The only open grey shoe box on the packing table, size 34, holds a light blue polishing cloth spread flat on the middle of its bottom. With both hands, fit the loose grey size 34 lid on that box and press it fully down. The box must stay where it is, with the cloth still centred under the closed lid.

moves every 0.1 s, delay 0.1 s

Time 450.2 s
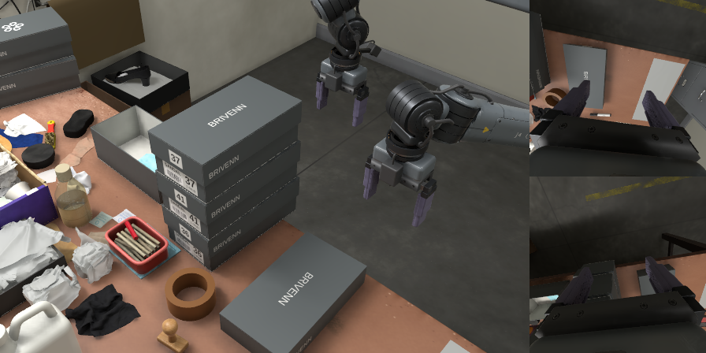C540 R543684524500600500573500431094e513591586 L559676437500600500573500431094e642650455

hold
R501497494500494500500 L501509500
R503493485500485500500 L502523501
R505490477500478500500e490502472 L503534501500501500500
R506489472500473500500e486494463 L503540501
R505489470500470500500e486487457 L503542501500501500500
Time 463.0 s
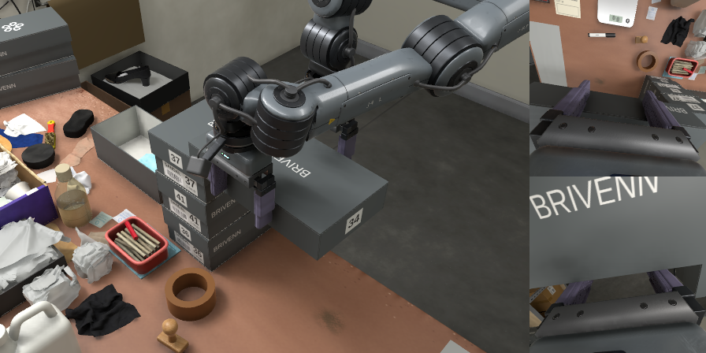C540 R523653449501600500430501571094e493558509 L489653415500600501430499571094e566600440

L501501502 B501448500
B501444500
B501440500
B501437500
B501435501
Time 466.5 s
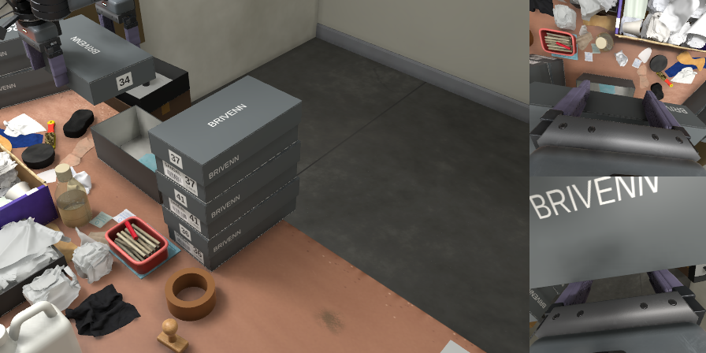C540 R413662562501600500429501570094e380562621 L379662527500600501429499570094e455604553

R515547509500499500500 L522550512499499499500
R521544512500499500500 L527548515500499499500
R526541513 L531545517e525547519
R528539513 L533543517e530551526
R525542512 L530546515e532542518
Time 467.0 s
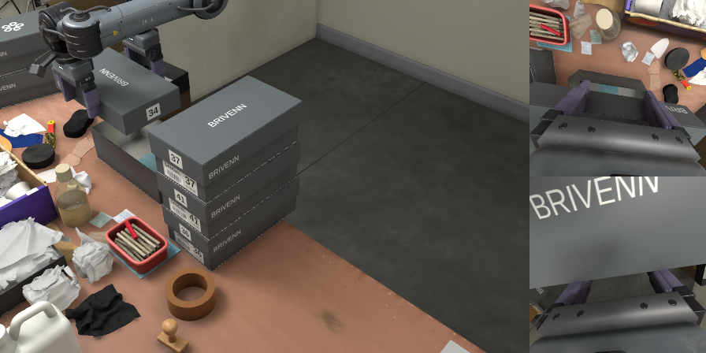C540 R425687569502600500427501569094e383578618 L392687534501600501427500569094e465624559

R518546508 L523549512
R511547503e516529494 L516548508
R506544501e515527496 L510546506
R501534500e511526500 L506537505
R499524498500499501500e506525505 L504526503
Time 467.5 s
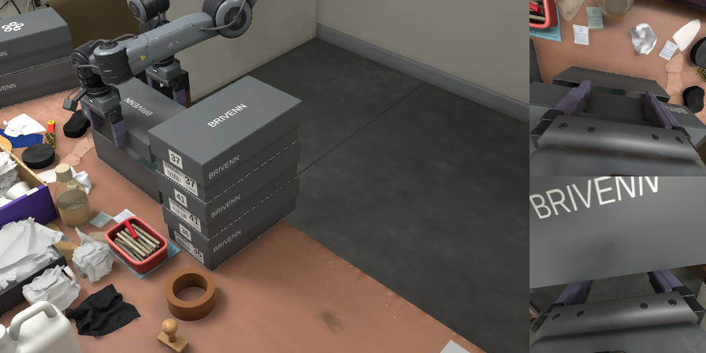C540 R434710573502600500427501569094e391595614 L401710538501600501427500569094e478637560

R497513497 L502514502
L502506502
hold
hold
R497502497499500500500 L502505502499500499500
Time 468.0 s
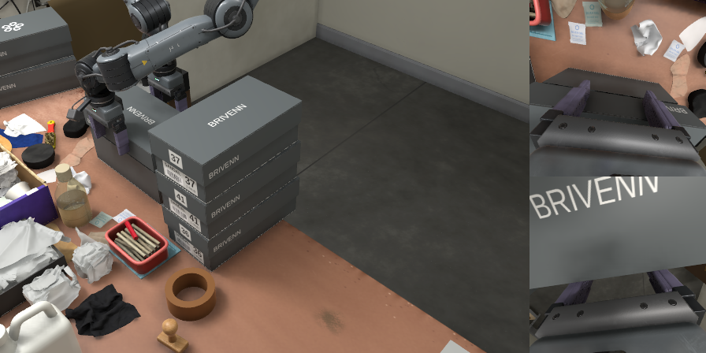C540 R434716573502600501427501568094e393602616 L401716538501600501427500569094e478637559

R497506498 L502508502
R497508498 L502509503
R497507497 L502509502
R497507497 L502510502
R497509497e503510503 L501512502
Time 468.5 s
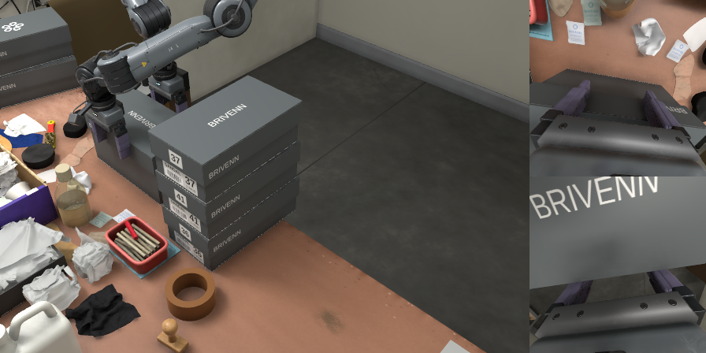C540 R434720573502600500427502569094e393604616 L401720538501600501427500569094e478637559

R497515497e505517506 L501517502
R497520498 L502521503
R498521498 L502522503
R497519497e509515503 L501521502
R497514497e507514504 L501516502
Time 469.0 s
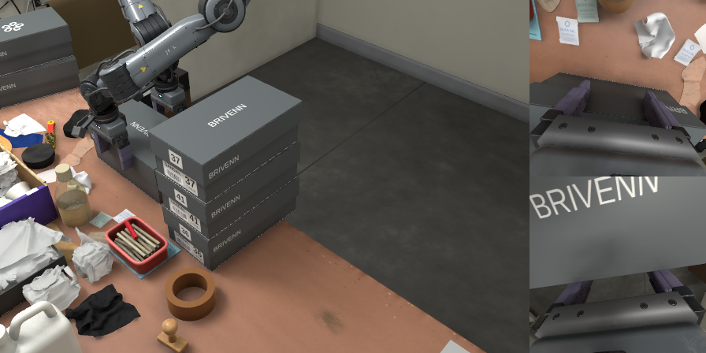C540 R434730574502600500427502569094e397612618 L401730538501600501427500569094e475634559

R497509497e505510504 L501511502
R497504497 L502506502
hold
hold
R501500501 L498503499
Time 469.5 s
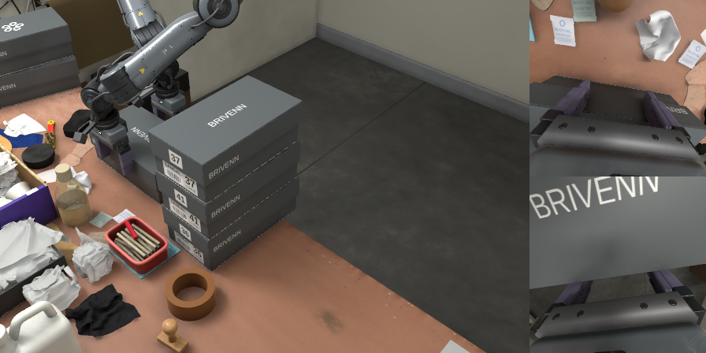C540 R434734573502600500427502569094e399617620 L401733538501600500427500569094e472632560

R503498505 L496501496
R501486509 L498486492
R495473509 L505474490
R487470511 L514471486
R479475514 L521474486
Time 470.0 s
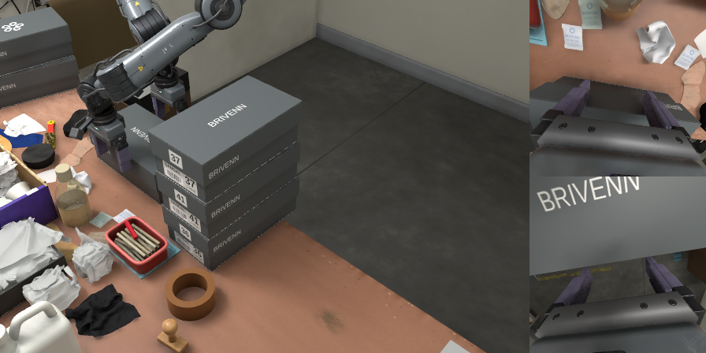C540 R433726577502600499427502568094e394614621 L402727535501600500427501569094e473632557

R470486511 L529484491500500501500
R466496505501501501500 L534494496
R473503501 L530502499501501500500
R483507499500500501500 L519506500
R490508499 L509508500500500500500
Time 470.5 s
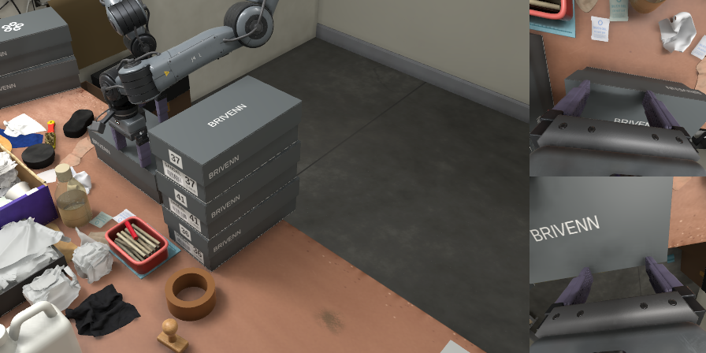C540 R418721580501600500428500569094e382607627 L416722532500600501428500569094e490642554

R497507500 L503508500
R500508501 L501508500
R501509501 L501509501
hold
hold
R501495502 L501495501
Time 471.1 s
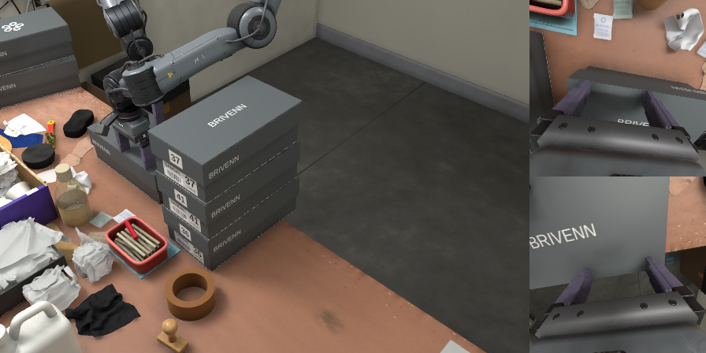C540 R417723580500600500428500569094e383608628 L417723532500600500428500569094e492642554

R502481502 L500481500e499504506
R503464502 L497463498e492504514
R503455503 L495454496e482502524
R502461503 L495461496e478500528
R502473503 L498473498e481499526
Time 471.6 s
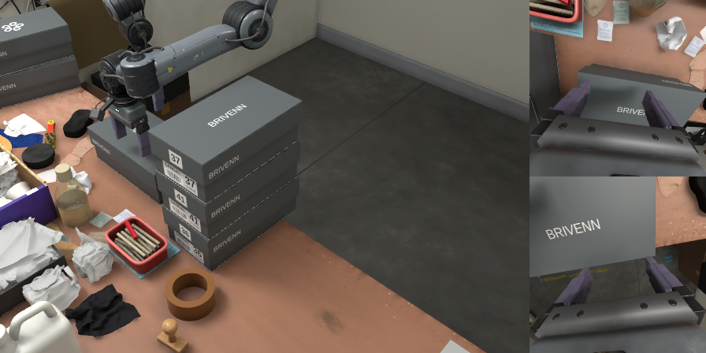C540 R418709581500600499428500569094e377601629 L416709531499600500428499569094e488644560

R502486502 L501487499e489499516
L501496499e496500505
Le499500500
hold
hold
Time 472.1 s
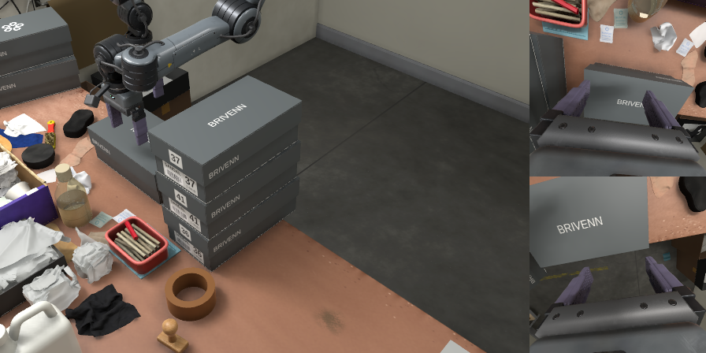C540 R419702582500600500428500569094e375596629 L416702530500600501428500569094e483644568

hold
hold
hold
hold
hold
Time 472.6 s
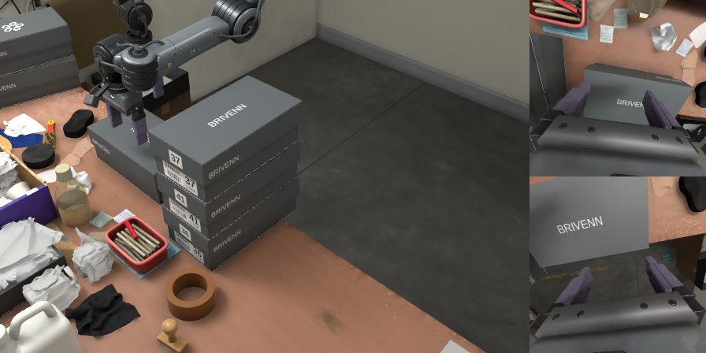C540 R418702582500600500428500569094e375596629 L416702530500600500428500569094e483644568

hold
hold
hold
hold
hold
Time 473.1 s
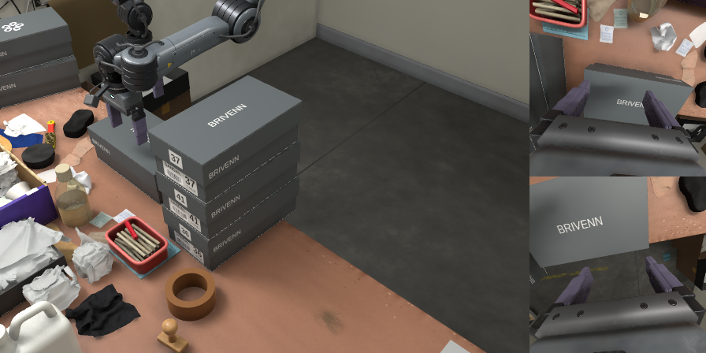C540 R418702582500600500428500569094e375596629 L416702530500600500428500569094e483644568

done
